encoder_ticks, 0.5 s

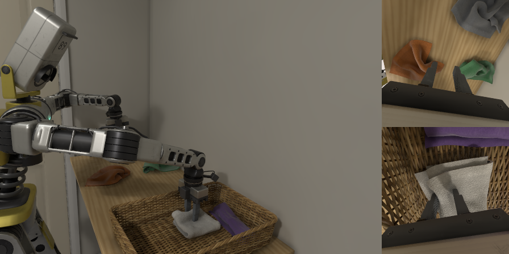R joints 89 38 -112 64 -79 70 11, 552 -294 38, 0 2 -100, 22 -98 -2, 34. L joints 100 72 -97 115 89 -85 -44, 415 320 170, 14 0 -99, 99 7 14, 37. Torso joints 448. Base. Camera 181 -1028 532, 43 88 -21, 90 -43 4
3065,2480,775,2773,1149,2840,2175,34,3186,2869,947,3351,3056,1077,1551,37,448,0,0,2048

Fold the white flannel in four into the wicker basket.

3062,2481,782,2779,1158,2836,2181,49,3186,2869,947,3351,3056,1077,1551,37,448,0,0,2048
